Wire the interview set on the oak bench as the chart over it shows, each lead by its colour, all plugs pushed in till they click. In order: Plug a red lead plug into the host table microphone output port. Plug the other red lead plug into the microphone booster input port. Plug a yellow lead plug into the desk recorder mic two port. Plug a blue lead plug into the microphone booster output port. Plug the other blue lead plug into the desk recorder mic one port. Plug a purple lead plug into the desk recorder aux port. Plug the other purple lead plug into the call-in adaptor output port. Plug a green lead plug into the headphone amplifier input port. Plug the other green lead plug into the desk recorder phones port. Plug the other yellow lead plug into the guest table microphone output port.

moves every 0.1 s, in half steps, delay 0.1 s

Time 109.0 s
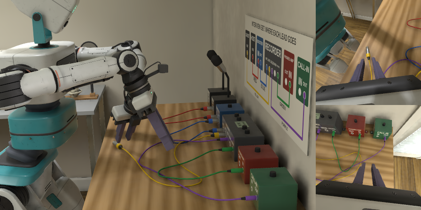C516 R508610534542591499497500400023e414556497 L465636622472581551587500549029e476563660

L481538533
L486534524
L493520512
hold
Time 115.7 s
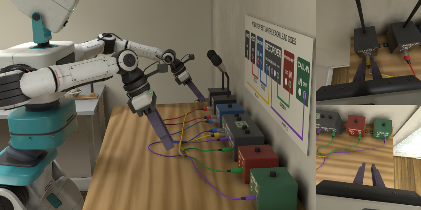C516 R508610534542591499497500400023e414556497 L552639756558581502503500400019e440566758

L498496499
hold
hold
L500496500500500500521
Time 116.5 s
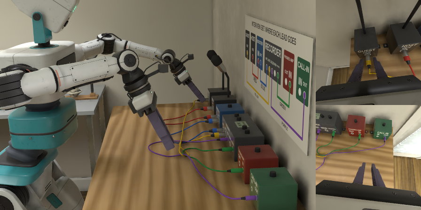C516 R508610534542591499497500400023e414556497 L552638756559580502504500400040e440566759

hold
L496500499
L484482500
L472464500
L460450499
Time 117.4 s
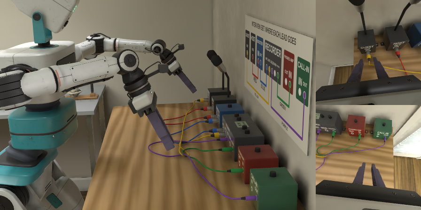C516 R508610534542591499497500400023e414556497 L540624756560580503504500400040e425568764

L427438498
L442452499
L459466500
L477482500
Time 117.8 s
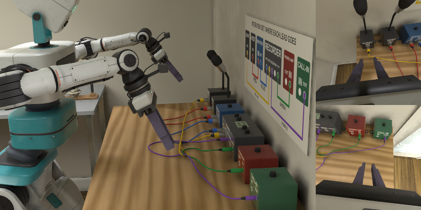C516 R508610534542591499497500400023e414556497 L525611755560580503504500400040e412573767

hold
hold
hold
hold
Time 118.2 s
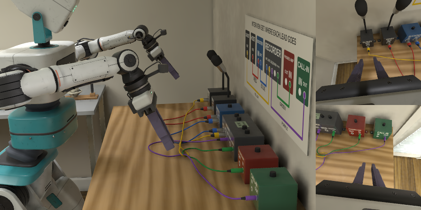C516 R508610534542591499497500400023e414556497 L522609755560580502504500400040e410574767

hold
hold
hold
hold
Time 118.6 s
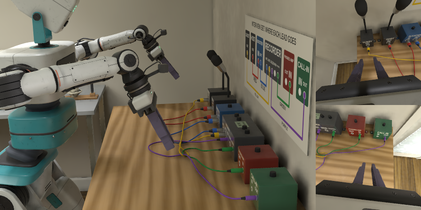C516 R508610534542591499497500400023e414556497 L522609755559580502504500400040e411574767

hold
hold
hold
hold
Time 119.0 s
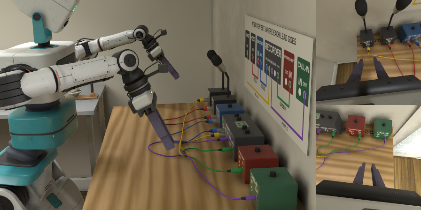C516 R508610534542591499497500400023e414556497 L522609755559580502504500400040e411574767

done
